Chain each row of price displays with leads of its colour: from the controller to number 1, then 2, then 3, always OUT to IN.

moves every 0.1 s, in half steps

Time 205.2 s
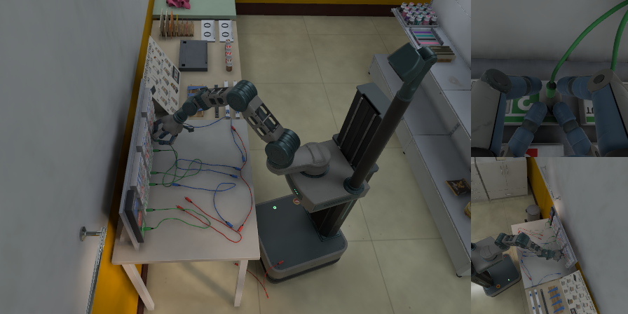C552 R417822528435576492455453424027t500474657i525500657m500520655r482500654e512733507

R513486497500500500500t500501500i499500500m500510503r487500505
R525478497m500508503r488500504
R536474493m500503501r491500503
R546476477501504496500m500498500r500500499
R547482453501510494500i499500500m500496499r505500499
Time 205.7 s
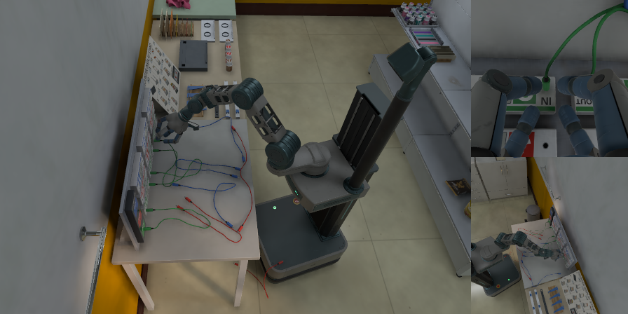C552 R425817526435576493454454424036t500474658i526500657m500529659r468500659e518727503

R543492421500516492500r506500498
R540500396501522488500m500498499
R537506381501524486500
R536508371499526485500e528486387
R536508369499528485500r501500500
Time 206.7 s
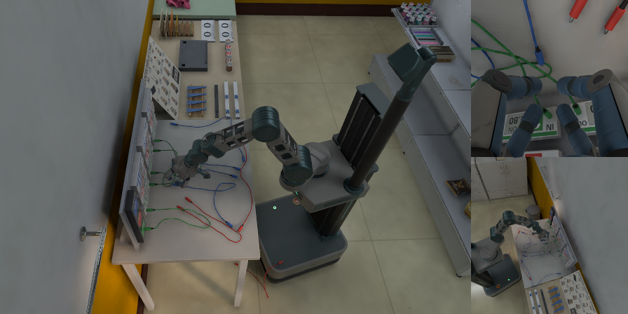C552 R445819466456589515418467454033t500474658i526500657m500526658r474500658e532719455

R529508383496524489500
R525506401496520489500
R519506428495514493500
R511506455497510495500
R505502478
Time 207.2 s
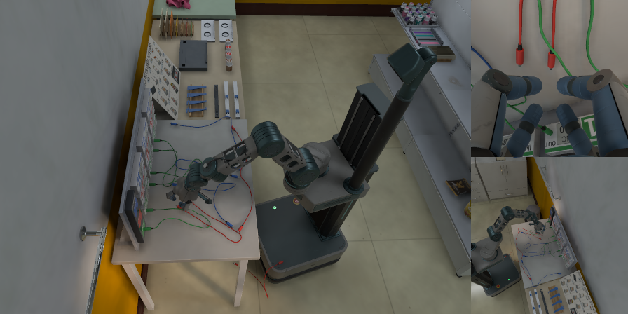C552 R451821444466592519409472470033t500474658i526500657m500526658r474500658e532722442

hold
hold
hold
hold
hold
R500498502
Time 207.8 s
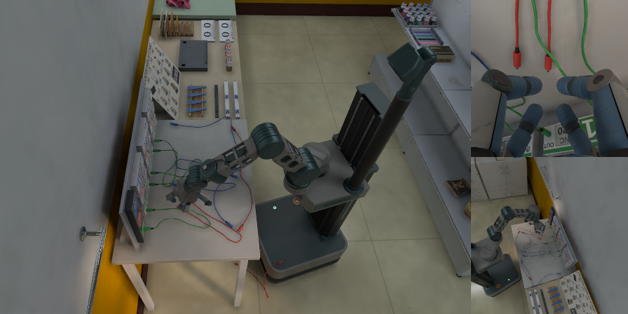C552 R451821443466592519409473470033t500474658i526500657m500526658r474500658e532722442

hold
R500500502
hold
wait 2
R496512507506502509500
R491524514512504521500
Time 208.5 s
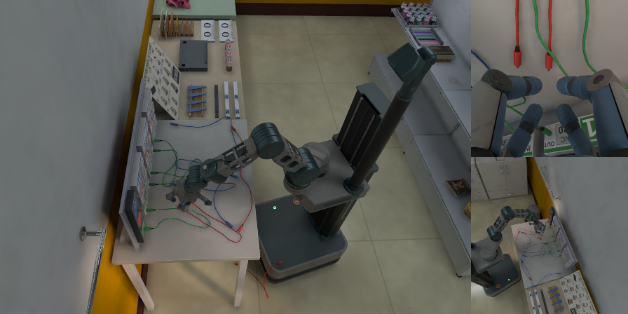C552 R451821443466592519409472470033t500474658i526500657m500526658r474500658e532723441

R488540520517506528500
R488548520519506528500
R493550513514504521500
R500546500
R504536491
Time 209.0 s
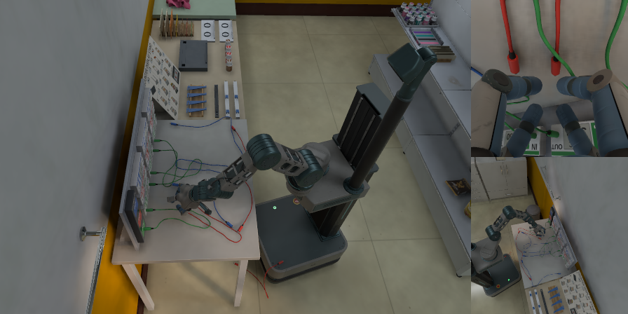C552 R448833447449580531415458469033t500474658i526500657m500526658r474500658e529730435

R506528483
R508524483
R506520491
R500514498
R500510500
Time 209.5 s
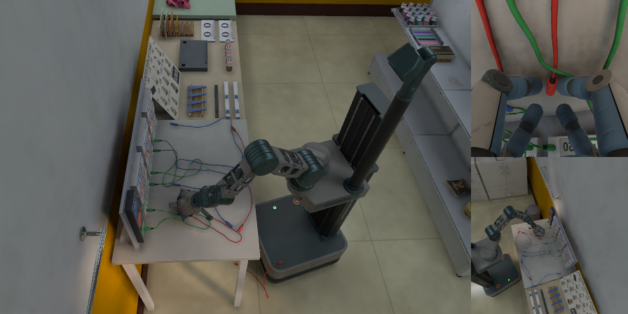C552 R449839444449580532415457469032t500475657i524500657m500526658r474500658e528733432

hold
Ri502500501
Rt500504501m500494500r506500500
Rt500506499i494500498m500491497r508500497
Rt500515493i477500488m500474487r525500487
Rt500525484i461500475m500461473r539500473
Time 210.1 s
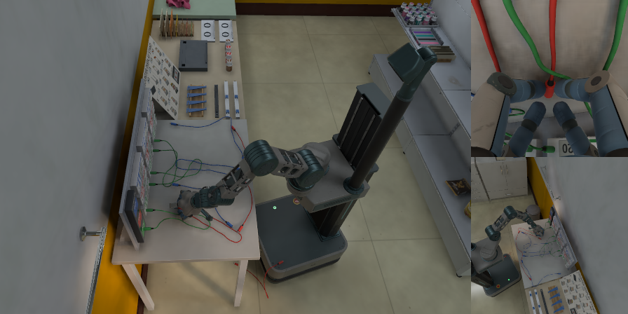C552 R449840444449580531415458469016t500482656i519500655m500516655r483500655e527733432

Rt500524485i463500475m500466475r535500475
Rt500517490i473500483m500481487r520500487
Rt500509495i483500490m500489493r512500493
Rt500506497i487500493m500493496r508500496
hold
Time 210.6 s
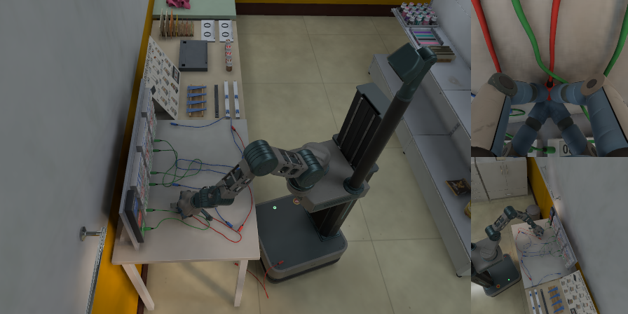C552 R449840444449580531415458469005t500485654i514500654m500509651r490500652e527733432

Rt500507497
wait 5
R500500500
hold
hold
R500496500
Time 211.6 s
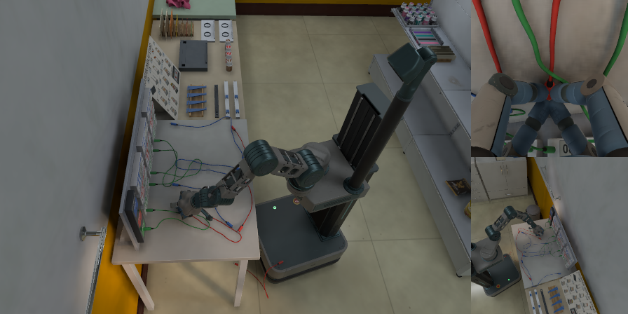C552 R449840444449580531415458469006t500485654i514500654m500510652r490500652e527733432

R502490498
R505476497
R507462495
R508444491500498500500
R509430486500492500500e546464506
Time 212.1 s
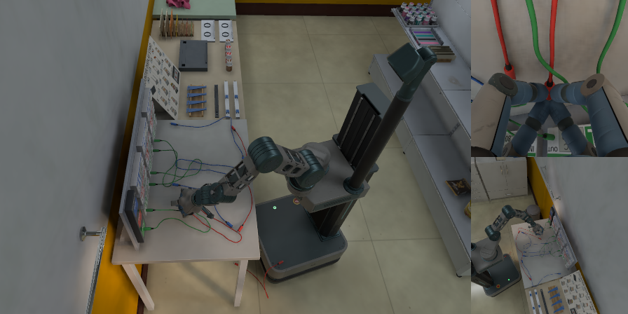C552 R451832443449580531415458469006t500485654i514500654m500510652r490500652e532729433

R505420475500484500500t500509496i484500491m500489494r512500493
R499418465500476500500t500508496i486500492m500491495r510500494
R483430454500466500500t500509496i484500491m500489494r512500494
R465444442500458498500t500512493i480500487m500485490r516500490
R448462428500450498500t500515491i476500484m500481487r520500487
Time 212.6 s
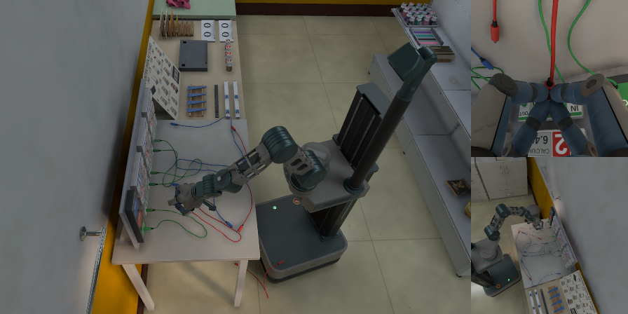C552 R449814434443580520423458452006t500485654i514500654m500509652r490500652e541720436

R437478419498448498500t500517489i472500480m500477483r523500483
R437490423498452500500t500520487i469500476m500474480r526500479
R443494433498458500500t500522485i465500473m500471476r529500476
R457498450498468500500
R472500469498480500500i466500473
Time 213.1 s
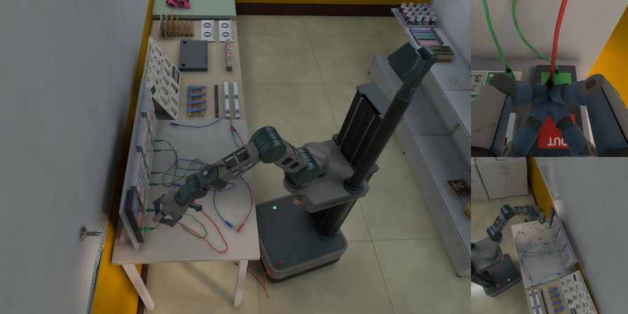C552 R434810414442581495450459424004t500485654i513500654m500508651r491500652e532723438

R487500485500490500500m500472477
Rt500518489i472500480m500477483r523500483
Rt500513493i479500486m500484489r516500489
Rt500507496i486500492m500492495r509500495
Ri487500492r509500495
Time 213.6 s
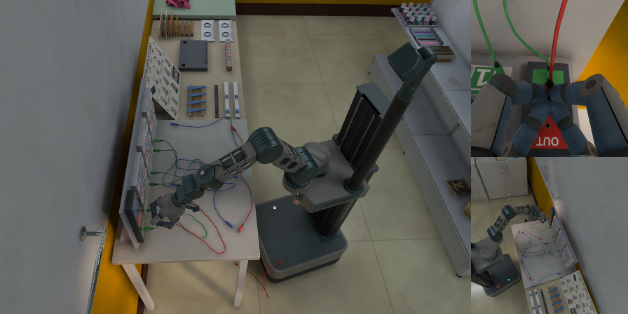C552 R432809412442581492453459422005t500485654i514500654m500509652r491500652e531724438

hold
R494492499498502498500
R486480497499502494500
R474468497500502490500
R466462495501502488500
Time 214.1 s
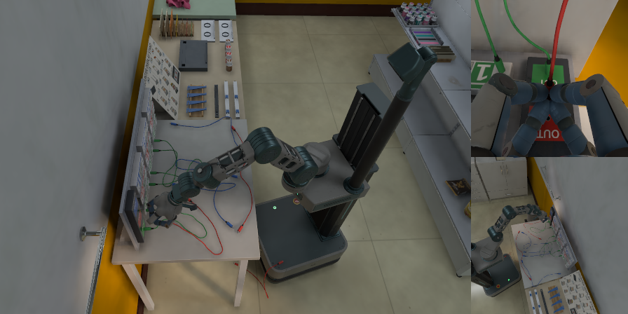C552 R430806411445583492451461422006t500485654i514500654m500510652r490500652e528725439

R466470497500502490500
R474484497
R482496498500500502500
R490498500499500512500
R496496499498500520500
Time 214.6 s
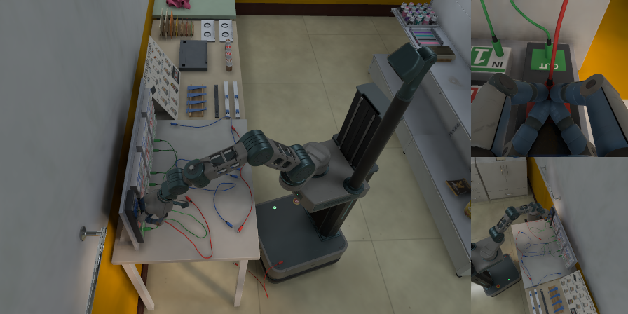C552 R424802411448585493449462423006t500485654i514500654m500510652r490500652e524728439

R500494498497500524500
R498494502497500522500
R489494502497500514500
R485494503492500507500t500511494i482500489m500487492r514500491
R486498507484500501500t500514493i478500486m500483489r518500488
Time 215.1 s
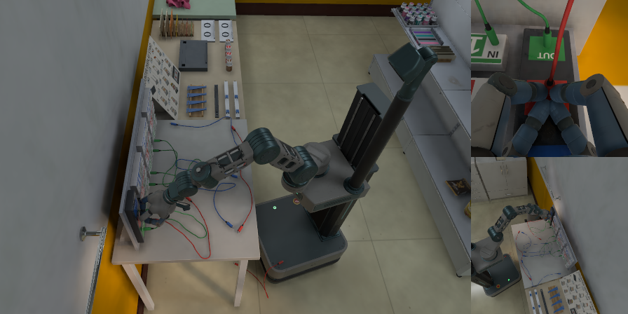C552 R422800410435575490456452424007t500484654i514500654m500509652r490500652e528725439

R490500510476502499500t500517490i474500482m500479485r521500484
R492498510475502501500t500520488i471500479m500475482r525500481
R494500507489500502500t500523486i468500475m500472478r528500478
R494500501510500502500t500524484i466500473m500471476r529500476
R493500496526500501500
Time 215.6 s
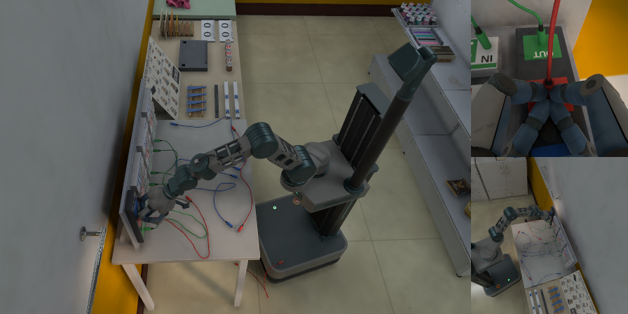C552 R422800411435574481456443431006t500484655i514500654m500508652r491500652e527724443

R493498494533500501500
R493498494528500502500
R493498496520502502500
R494500501506502501500
R493500505491502502500
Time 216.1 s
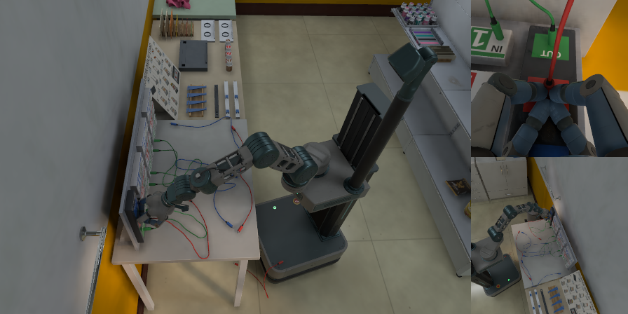C552 R422800410435576497456459420006t500484655i513500654m500508652r492500652e527727436

R490498508485502501500
hold
R491500504496500501500
R493500503
hold
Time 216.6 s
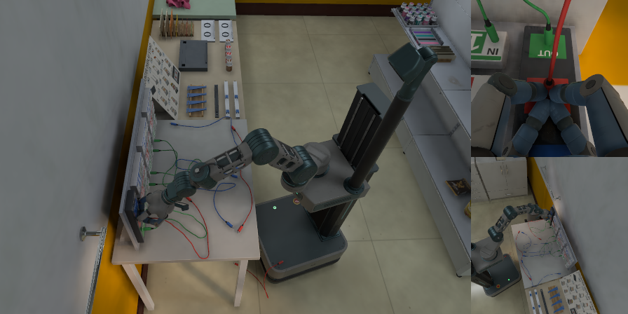C552 R421800410435576492456454423006t500484655i513500654m500508652r492500652e527726438

hold
R487498503
R483498503
hold
hold
R489500502
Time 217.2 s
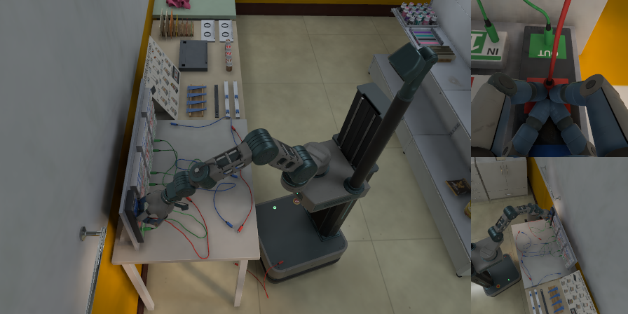C552 R421800410436576492455454423006t500484655i513500654m500508652r492500652e527726438

R495500503
R501500504
R505500503
R505500503
R505500503
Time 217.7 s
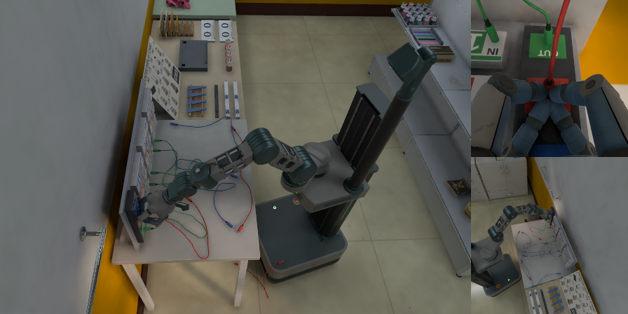C552 R422800410434575491456453423006t500484655i513500654m500508652r492500652e528725438

hold
R504500503
hold
R502500502
R508500502
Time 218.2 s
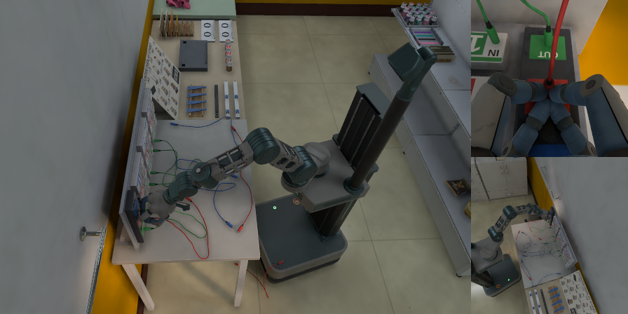C552 R422800411435575492456453423006t500484655i513500654m500508652r492500652e528725438

R514500503t500521487i470500478m500475481r525500481
R516500499t500516491i477500485m500482488r518500488
R515502499t500511495i485500491m500489494r511500494
Rt500509496i487500493m500492495r508500495
hold
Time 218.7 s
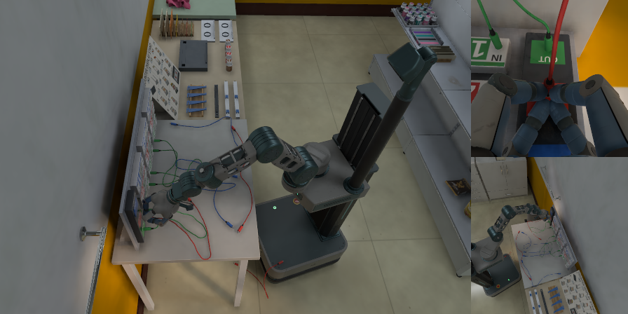C552 R425801411434575492456453423007t500484655i513500654m500509652r491500653e531724438

hold
R496500499499502504500
R490498498500502508500
R486500499
R484500499499500504500
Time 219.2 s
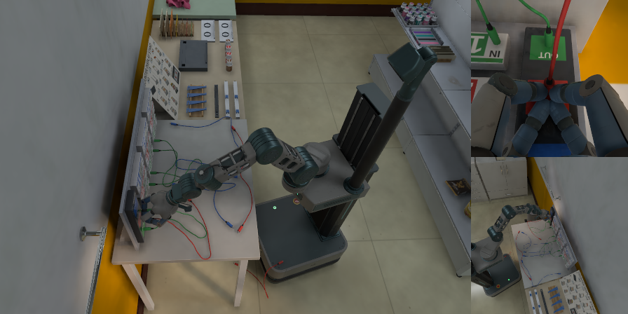C552 R423800410432573492457452424007t500484655i513500654m500510652r490500653e530724438

R485498501498500502500
R488496499494500501500e496508501
R491496502485500501500t500511495i484500491m500488493r512500493
R494498507478500499500t500513493i481500488m500484490r516500490
R496500509478500499500t500507497i486500492m500487493r513500493
